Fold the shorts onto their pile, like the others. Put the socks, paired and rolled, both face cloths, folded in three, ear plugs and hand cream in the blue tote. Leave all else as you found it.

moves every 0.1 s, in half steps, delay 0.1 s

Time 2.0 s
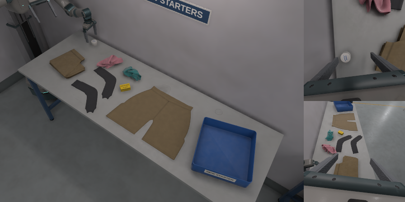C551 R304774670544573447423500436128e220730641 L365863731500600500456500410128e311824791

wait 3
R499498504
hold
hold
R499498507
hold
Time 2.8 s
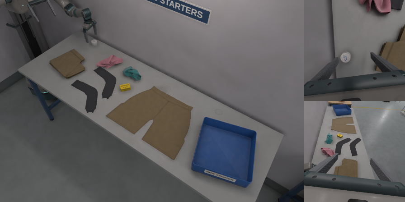C551 R304772668545571445423500437128e219729641 L365863731500600500456500410128e311824791

R499496507
hold
hold
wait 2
B499496501
B496491501
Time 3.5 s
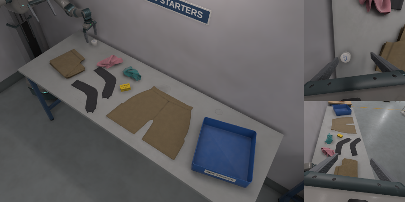C551 R304772669545571445423500437128e219728641 L365863731500600500456500410128e311824791

B493484503
B491478503
B489471505
B487465505
B485460506
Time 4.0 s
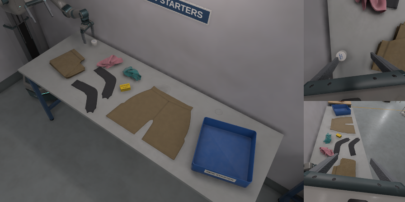C551 R298771664545570446423500436128e214728635 L358863726500600500457500410128e304825785

B483455507
B481450508
B479445509
B477441509
B476438510
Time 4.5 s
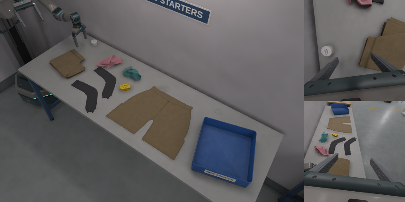C551 R283772648547571447425500434128e199728617 L341863712500600500460500408128e286824770

B475435510
B475433511
L499498501 B474431511
B473430511
B473430511
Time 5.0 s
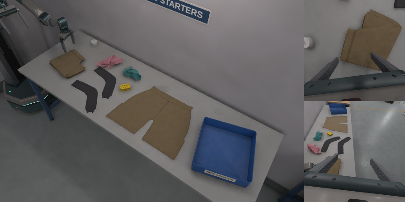C551 R262772626549571449428500431128e179728592 L318863693500600500463500407128e260824748

B473430511
B473430511
B474431511
B475434511
B476436510
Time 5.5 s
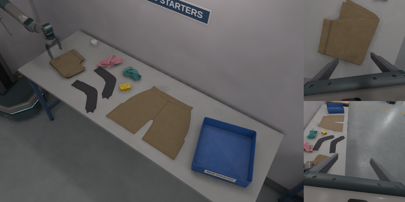C551 R240772602551571451431500428128e159728564 L293863670500600500467500406128e233824724

B477439509
B478443509
B479447509
B481451508
B483456507
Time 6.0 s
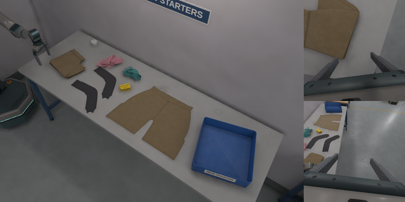C551 R222772580553571453433500426128e143728540 L273863651500600500470500404128e211824702

B485462506
B488468505
B490474504
B492480503
B494486502
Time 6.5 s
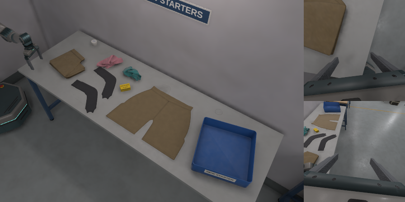C551 R212772567554571454435500424128e134728525 L261863638500600500472500404128e198824688

B497492501
B499496501
B501496504
B503491508
B504485512
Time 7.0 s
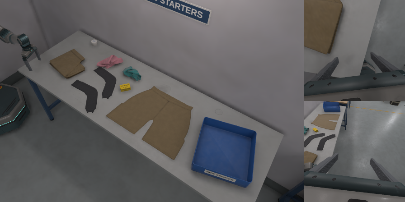C551 R210771564554570454435500424128e132728522 L259863636500600500473500404128e195824685

B505480516
B507475520
B508470524
B509465528
B511461532
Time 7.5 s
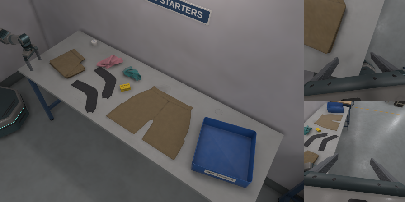C551 R216771561557570458440500420128e141728513 L260863636500600500479500402128e194824681

B512457535
B513453538
B514449541
B516445545
B517442547
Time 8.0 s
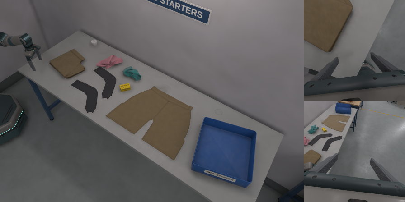C551 R230771556562571465451500413128e162728499 L264863636500600500492500400128e192824672

B518439550
B519436552
B519433554
B520432555
B521430557
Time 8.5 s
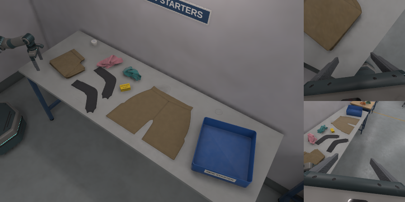C551 R250772552567571478468500405128e193728483 L269863637500600500511500401128e192824659

B521429558
B521428559
B522428559
B522427559
B522427559
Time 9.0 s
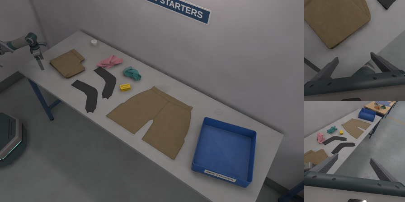C551 R273772552570571492489500401128e233728473 L274863639500600500532500405128e194824644

B522427559
B522428558
B521430557
B520432556
B520433555
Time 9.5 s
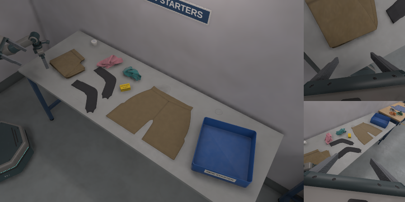C551 R299772557570571509512500401128e281728472 L279863642500600500553500415128e200824628

B519435553
B518438551
B517441548
B516444545
B515448542
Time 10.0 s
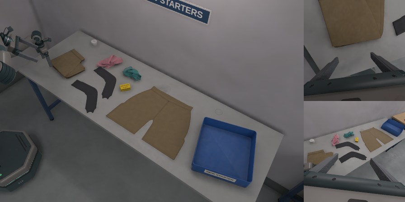C551 R316772565568571521529500404128e310728477 L282863645500600500567500425128e206824619

B514451540
B513455537
B511459533
B509464529
B508468526
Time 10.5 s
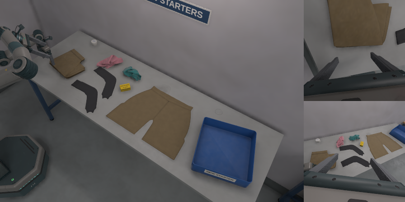C551 R329772574564571530542500409128e335728486 L284863649500600500577500436128e213824612

B507473522
B506478518
B504483513
B503488509
B502494505
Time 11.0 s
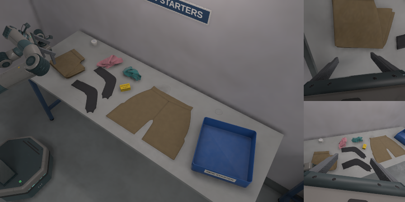C551 R336772580562571535549500413128e348728492 L285863650500600500581500442128e216825608

hold
hold
hold
hold
hold
